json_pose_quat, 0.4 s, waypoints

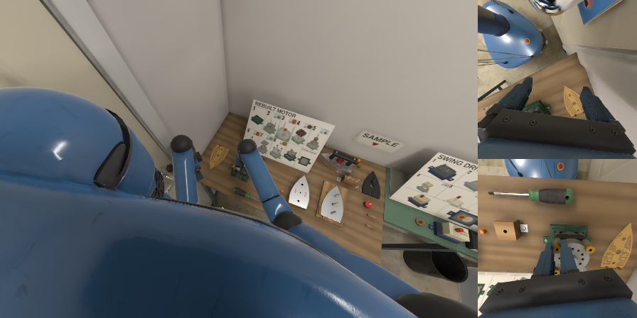R 412 138 107, 0 0 -100, -23 97 -1, 16. L 298 351 157, 1 0 -100, 61 79 0, 94. Base. Camera 87 25 903, 41 19 -89, 42 -91 0
{"right": {"position": [0.412, 0.138, 0.107], "rotation": [0.002, -0.114, 0.994, -0.002], "gripper": 0.016}, "left": {"position": [0.298, 0.351, 0.157], "rotation": [0.003, 0.323, 0.946, 0.000], "gripper": 0.094}, "base": [0.000, 0.000, 0.000]}

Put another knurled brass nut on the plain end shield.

{"right": {"position": [0.413, 0.140, 0.105], "rotation": [0.001, 0.360, 0.933, -0.003], "gripper": 0.010}, "left": {"position": [0.298, 0.351, 0.156], "rotation": [0.003, 0.315, 0.949, 0.000]}}
